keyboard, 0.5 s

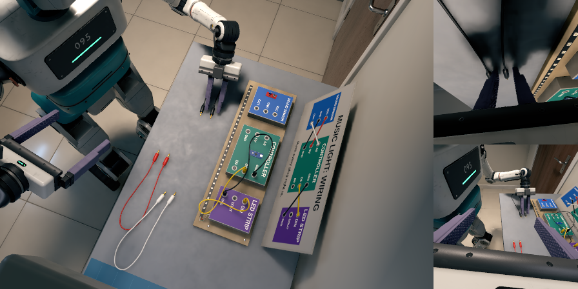R -295 714 298, 42 49 76, 86 4 -50, 128. L 6 1054 531, -16 80 -58, 97 0 -26, 30. Camera 1071, 2 94 35, 100 -2 0

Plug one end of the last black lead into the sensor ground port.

L> x30
